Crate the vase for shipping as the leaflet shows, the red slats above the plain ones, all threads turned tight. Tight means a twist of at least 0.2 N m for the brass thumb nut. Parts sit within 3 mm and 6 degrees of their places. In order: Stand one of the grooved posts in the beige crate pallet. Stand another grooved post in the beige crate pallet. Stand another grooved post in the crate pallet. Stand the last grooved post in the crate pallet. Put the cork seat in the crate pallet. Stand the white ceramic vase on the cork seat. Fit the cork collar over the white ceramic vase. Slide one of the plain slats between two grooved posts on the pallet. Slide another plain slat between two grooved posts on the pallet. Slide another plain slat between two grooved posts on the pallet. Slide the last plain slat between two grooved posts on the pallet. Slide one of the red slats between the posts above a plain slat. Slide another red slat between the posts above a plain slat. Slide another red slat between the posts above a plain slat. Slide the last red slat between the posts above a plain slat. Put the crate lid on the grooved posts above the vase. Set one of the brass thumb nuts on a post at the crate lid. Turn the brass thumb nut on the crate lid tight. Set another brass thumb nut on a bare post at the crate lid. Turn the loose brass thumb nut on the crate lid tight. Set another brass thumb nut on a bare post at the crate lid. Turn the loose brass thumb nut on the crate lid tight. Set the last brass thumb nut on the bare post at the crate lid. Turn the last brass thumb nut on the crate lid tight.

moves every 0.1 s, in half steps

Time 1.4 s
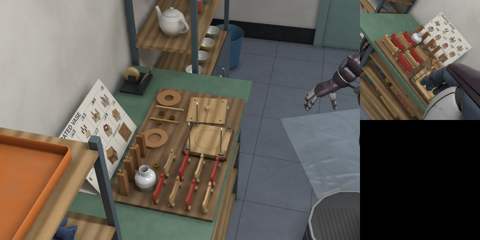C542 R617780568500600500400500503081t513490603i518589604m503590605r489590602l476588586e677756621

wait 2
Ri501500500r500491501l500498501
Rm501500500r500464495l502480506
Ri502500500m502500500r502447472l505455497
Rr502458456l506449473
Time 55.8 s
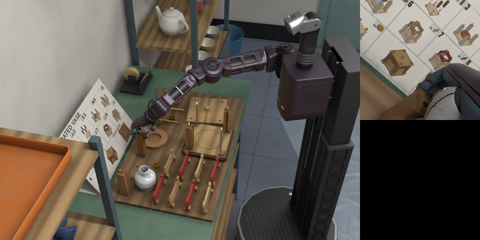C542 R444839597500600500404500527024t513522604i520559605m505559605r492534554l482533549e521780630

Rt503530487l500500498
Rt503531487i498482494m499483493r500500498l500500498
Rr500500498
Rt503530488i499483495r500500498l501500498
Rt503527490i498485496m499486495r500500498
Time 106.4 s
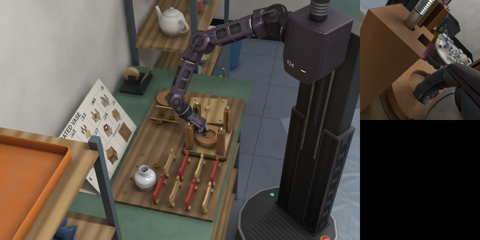C542 R506852616501600500596499473025t513520604i520558606m505558605r491536547l482535542e513756645

hold
hold
R502510499500498497500
R502520499501498494500
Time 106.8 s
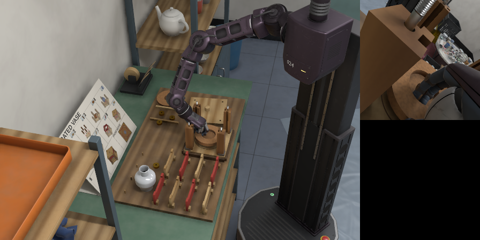C542 R506852616501600500596499473025t513520604i520558606m505558605r491536547l482535542e513756644

R502522499
R502516499t501509498i500496499m500496499
R503510498t500503500i500499500m500499500
Rt500499500i500501500m500501500
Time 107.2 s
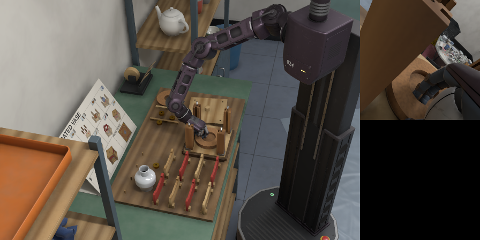C542 R506856616503600501596497473025t513520604i521558606m505558605r491536547l482535542e514761641

Rt500497500i500503500m500503500
R502500499502500499500t500495500i500505500m500505500
Rt500493500i500509500m500508500r500500501l500499503
Rt500496500i499509499m500508500r500498505
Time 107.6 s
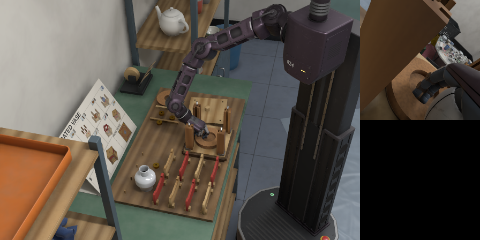C542 R506856616504600501596496473036t513515604i520563606m505563605r491536547l482535543e514761641

Ri499503499m500506500r500499504l500498505
Ri500499500m500504500l500499502
Rm500502500r500500502l500500501
Rm500499500l501500501
Rm500497500r500500502l501500502
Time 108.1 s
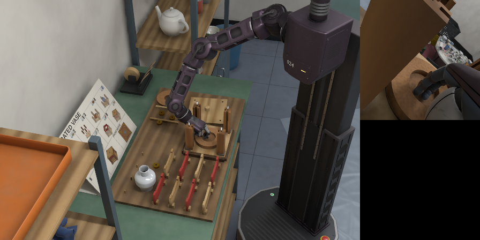C542 R506856616504600501596497473041t513513604i520566605m505568605r492534553l482533548e514761641

Rr500500502
Rm500497500
Rr500500501l500500501
hold
R500500500r500499501l500500501
hold
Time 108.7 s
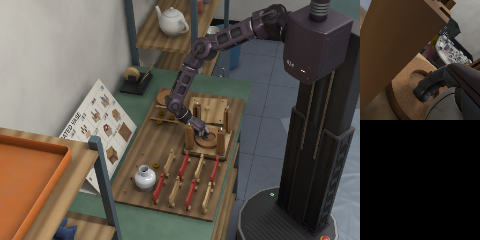C542 R506856616504600501596496473040t513513604i520566605m505565605r492534555l482533550e514761641

hold
Rm500500501
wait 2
R502480499
R502456499
R502426499500500503500
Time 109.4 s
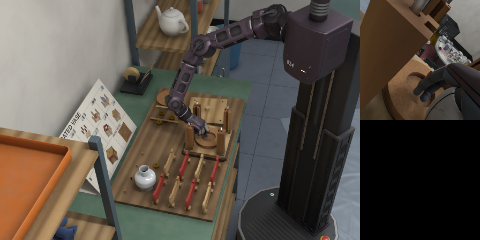C542 R506852616504600501596497473040t513513604i520566605m505565606r492534555l482533550e513757643

R503408500m500500499e484424553
R504394499500500503500e489418557
R504390499500500503500e496424554
R504394499498500501500e504436551
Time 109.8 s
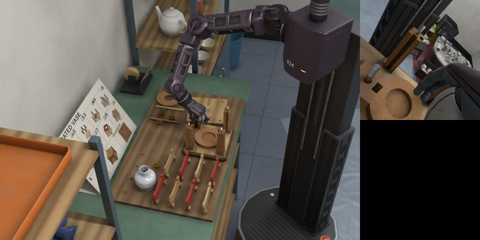C542 R506831616501600501596499473040t513513604i520566605m505565605r492534555l482533550e511741655

R502404499498500501500
R503428500
R502452499500500500500
R502476499
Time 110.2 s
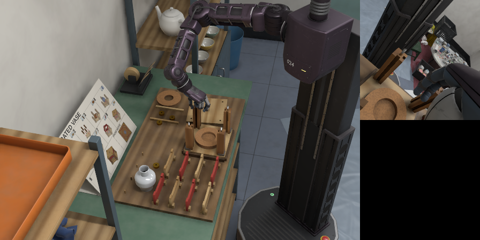C542 R506816616500600500596500473040t513513604i520566605m505565605r492534555l482533550e513733663

R502490499
hold
hold
hold
hold
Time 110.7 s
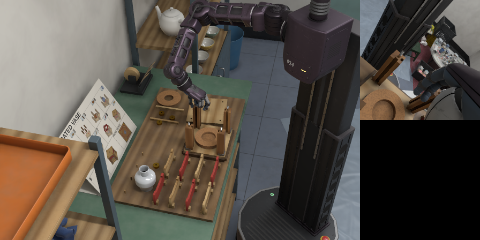C542 R506815616500600500596500473040t513513604i520566605m505565605r492534555l482533550e513733663

Re501500504
R502498499e502508506
Re505516511
Re506518513
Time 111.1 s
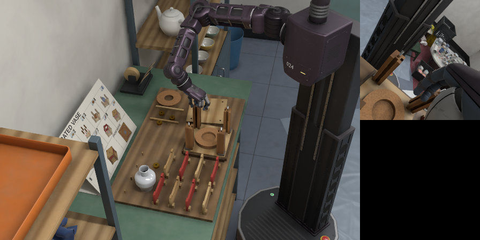C542 R506814616500600500596500473040t513513604i520566605m505565605r492534555l482533550e513734664

Re505518514
Re506524515
Re507528517
Re508530514
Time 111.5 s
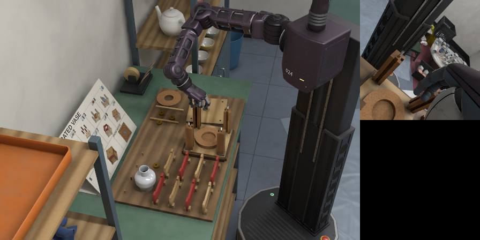C542 R506815616500600500596500473040t513513604i520566605m505565605r492534555l482533550e514739667

Re505526511
R503500498e505522507
Re502514506
R502502499
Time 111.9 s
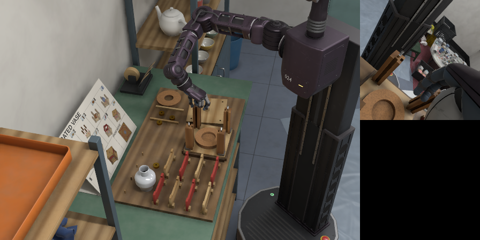C542 R507815616500600500596500473040t513513604i520566605m505565605r492534555l482533550e515743669

hold
hold
R503500498
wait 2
R493502490501512504500t500497500i500504500m500504500
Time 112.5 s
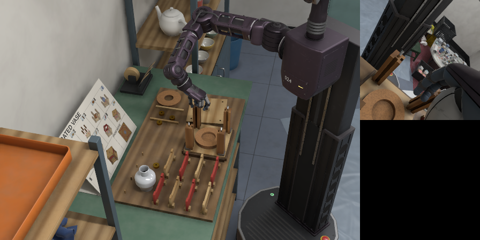C542 R506815616500600500596500473040t513513604i520566605m505565605r492534555l482533550e515744669

R484504477502526506500t500493500i500507500m500507500
R472508464504542509500
R463510450506556513500m500504500
R451512437509572516500
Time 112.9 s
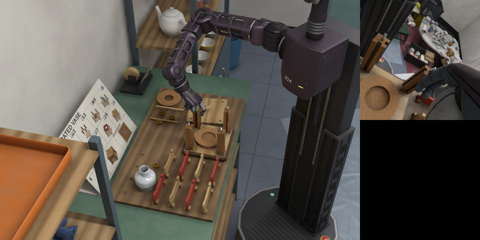C542 R501816609495600504585507448053t512506604i520572605m505572605r492534555l482533550e514744667

R441514427510582515500
R438514422511588512500
R436514420510590508500
R435514421506590505500e474490435
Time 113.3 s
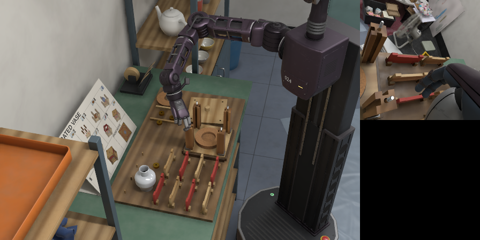C542 R488819594494598517540518410054t513506604i520572605m505573605r492534555l482533550e510744658

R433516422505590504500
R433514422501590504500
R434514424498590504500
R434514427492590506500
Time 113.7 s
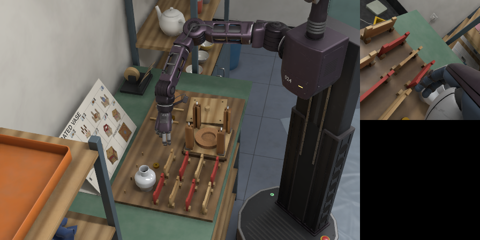C542 R474823579505598520478520405054t513506604i520572605m505573605r492534555l482533550e505742642

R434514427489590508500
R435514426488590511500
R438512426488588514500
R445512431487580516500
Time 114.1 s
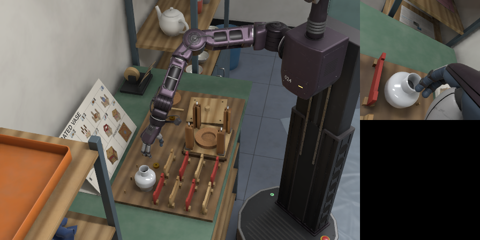C542 R460826564509599508424512436054t513506604i520573605m505573605r492534555l482533550e504743623

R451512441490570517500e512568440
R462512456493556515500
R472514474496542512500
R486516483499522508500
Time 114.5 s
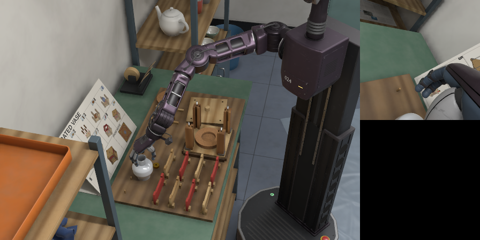C542 R452829554502600500404502471054t513506604i520573605m505573605r492534555l482533550e507753611

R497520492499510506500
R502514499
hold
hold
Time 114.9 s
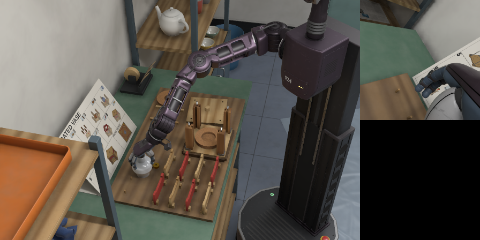C542 R451832553499600500403499475054t513506604i520573605m505573605r492534555l482533550e508756608

hold
hold
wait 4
R498494518
R493490539
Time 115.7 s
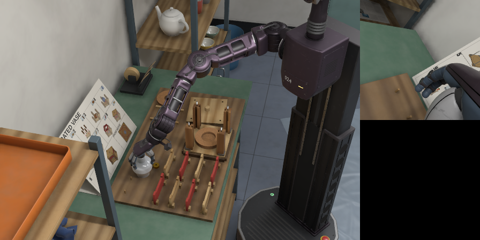C542 R451832554499600500403499475054t513506604i520573605m505573605r492534555l482533550e508756609

R488486562502500499500
R486484574
R487488568
R491496550
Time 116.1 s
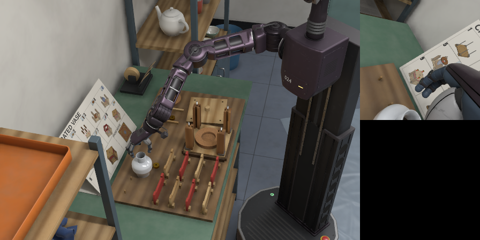C542 R447830567500600500403500475054t513506604i520573605m505573605r492534555l482533550e505753621

R497508527
R500518507e502506496
R502514499
hold
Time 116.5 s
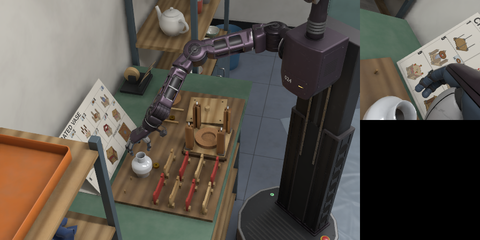C542 R446832571500600501403500475054t513506604i520573605m505573605r492534555l482533550e505753622

hold
hold
R504518502
R506538501497500500500
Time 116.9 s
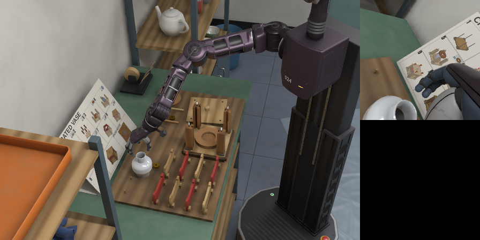C542 R446834571500600501403500475054t513506604i520573605m505573605r492534555l482533550e505754622

R504544499
R503538500
R503522500
hold
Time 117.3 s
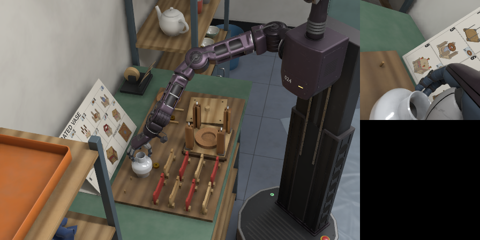C542 R447841571500600499403500475054t513506604i520573605m505573605r492534555l482533550e507760620

hold
Rt500508500i500494500m500494500
Rt500514500i500488500m500488500
R503498500t500513500i500488500m500488500
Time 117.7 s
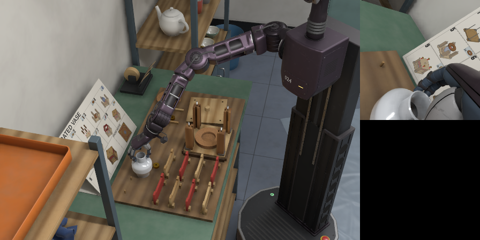C542 R447842571500600499403500475036t513515604i520564606m505564605r492534555l482533550e507760620

Rt500510500i500489500m500489500
Rt500503499i499498499m500499499
Rt501512497i499496498m500496498r500500498l500500498
Rt502520495i499492498m500493497
Rt502520495i499491498m500491497r500500497l501500498
Rt501520495i499488498m499489497l501501498
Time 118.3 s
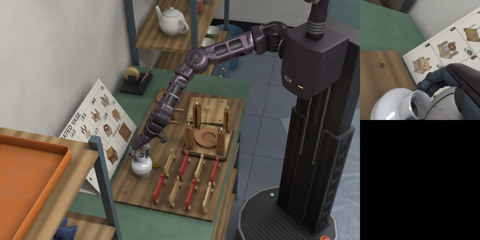C542 R447842571500600499403500475029t513520604i520561605m506561605r492533553l482533548e507760620

Rt501520494m499488497r500500498
Rt501521494r500500498l500500498
Rr500500498l500500498
hold
Ri498489497r500500498l500500498
R503490500
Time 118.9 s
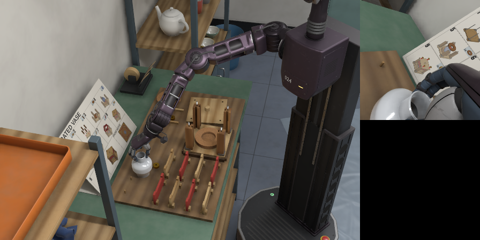C542 R447841571500600499403500475028t513519604i520560605m505561605r492533549l482534544e507760620

R503478500
R503464500r500501499l500501499
R504454499
R504452499
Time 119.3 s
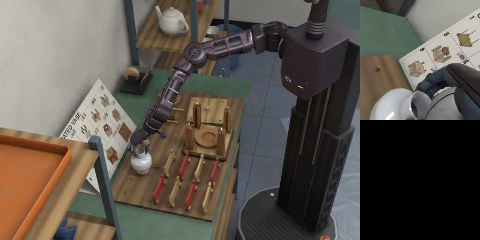C542 R447835571500600499403500475028t512519604i520560605m505561605r492534548l482535543e506756623

R503458498
R504472499r500501499e495478503
hold
hold
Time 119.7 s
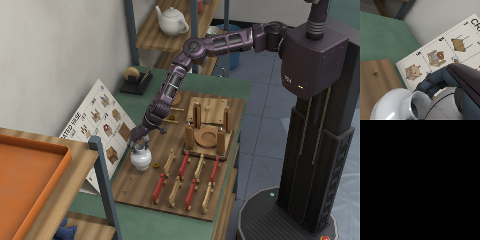C542 R447830571500600499403500475028t512519604i520560605m505561605r492535547l482535543e505752624

hold
hold
B496498498
B486494491
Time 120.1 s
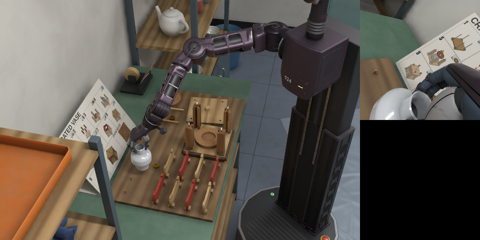C542 R447831573500600500403500476028t512519604i520560605m505561605r492535547l482535543e505752625

B472488482
R507492510 B460483475
B453480471
B453480471
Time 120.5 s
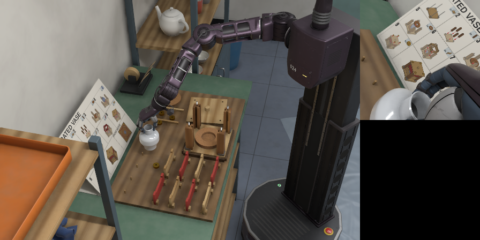C542 R455830605500600499401500484028t512519604i520560605m505561605r492535547l482535543e515751649

B459482475
B470486481
B484493490
hold
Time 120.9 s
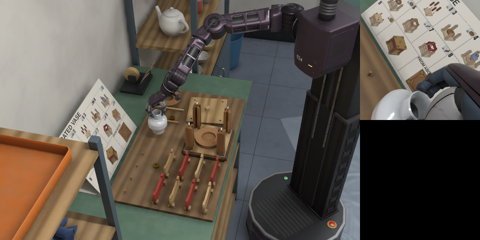C542 R462830623500600499401500488028t512519604i520560605m505561605r492535547l482535543e525752666

hold
hold
hold
hold
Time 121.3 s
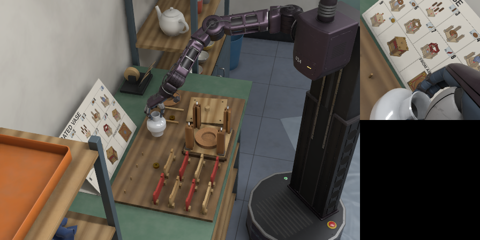C542 R461831621500600499401500488028t512519604i520560605m505561605r492535547l482535543e525752666

hold
hold
hold
hold
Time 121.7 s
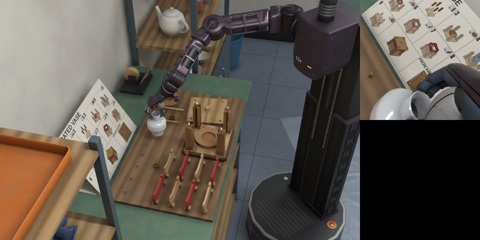C542 R461830621500600499401500488028t512519604i520560605m505561605r492535547l482535543e525752666

hold
R506474501
R507450500
R519426496500494500500
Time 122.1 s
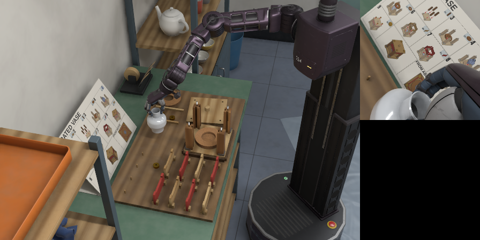C542 R461824621500600499401500488028t512519604i520560605m505561605r492535547l482535543e525749668

R537414494500488500500
R562414491500480500500
R582428489500474500500e512444555
R594446488502470499500e514458551
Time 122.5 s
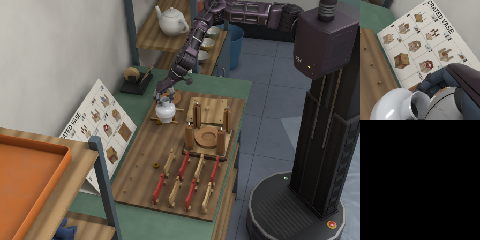C542 R474809619499600499404499473028t512519604i520560605m505561605r492535547l482535543e527738679

R595464485502470499500e514476544
R581478487502474499500e511488534
R562488491502480499500e509490523
R550492492500484500500
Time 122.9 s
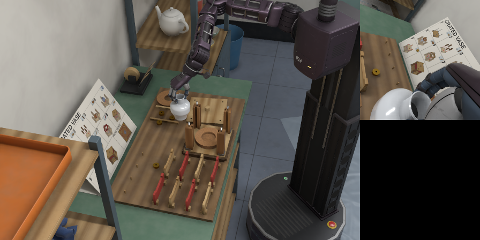C542 R490805617499600500410499456028t512519604i520560605m505561605r492535547l482535543e530734687

R553494492499484498500
R568494489499478498500
R586498486502472499500
R597510485502470499500
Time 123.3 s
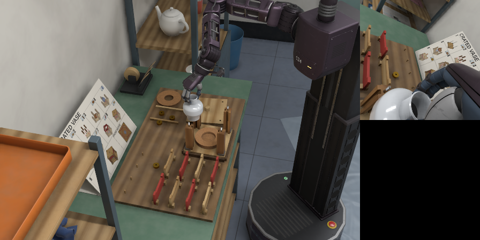C542 R503804615499600500418500443028t512519604i520560605m505561605r492535547l482535543e531734690

R597524485500468500500
R578542489500474500500e498520501
R551560493500484500500
R524576496
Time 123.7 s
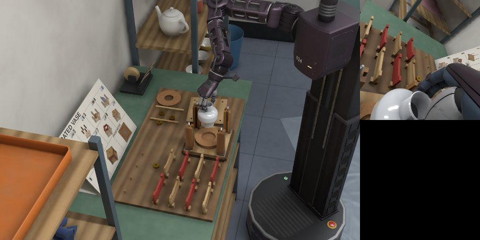C542 R517815613499600500428499431028t512519604i520560605m505561605r492535547l482535543e530739690

R510584498
R503568498
R502544499500498500500
R502520499
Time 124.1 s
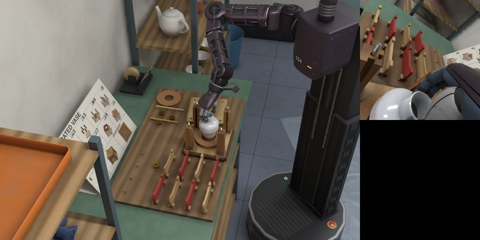C542 R517827613500600500429500430028t512519604i520560605m505561605r492535547l482535543e529748687

R503506500500500500500
hold
hold
hold
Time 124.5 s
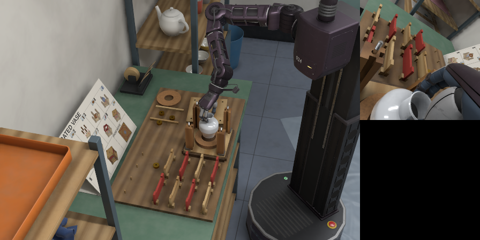C542 R517828613500600500428500430028t512519604i520560605m505561605r492535547l482535543e529749687

R502512499
R500526497e499514491
R500530497e498516487
R503524498t500517496i499492499m500491497r500501500e499512491
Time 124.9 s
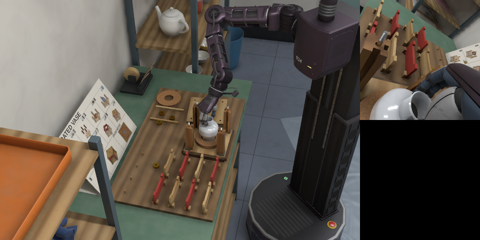C542 R517833613500600500428500430028t512519604i520560605m505561605r492535547l482535543e529751686

R503512498t500506499i500497500m500497499
Rt500499500i500501500m500501500r500499500
Rt501497500i500503500m500503500r500499500
R503500500t501496500i500505500m500505500
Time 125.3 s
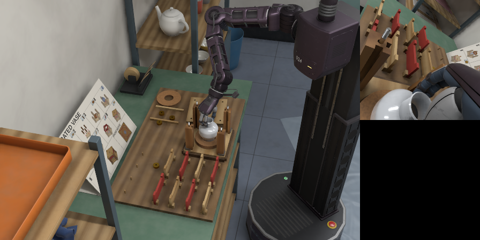C542 R517834613500600500428500430034t512516604i520562606m505563605r492535547l482535543e529752685

Rt501491500i500509500m500510500r500500503l500500501
Rt500493500i500507500m500506500r500499503l500498505
Rr500499506l500499503
Rt500499500l501498503
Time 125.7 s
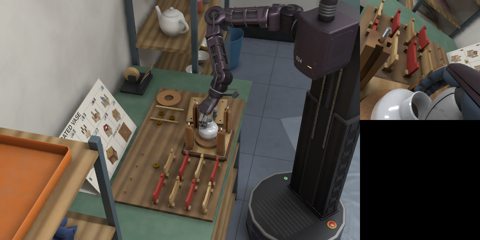C542 R517834613500600500428500430048t512509605i520570606m505570605r492534553l482533547e529752685

Rl501499502
Rr500500502l501499502
hold
Rl500500501
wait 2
R502476499l500501501
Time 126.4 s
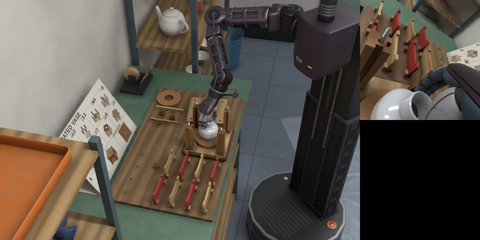C542 R517834613500600500428500430048t512509605i520570606m505570605r492534555l482532549e529752685

R502452499
R503428498
R503418498
R502428499e503454515
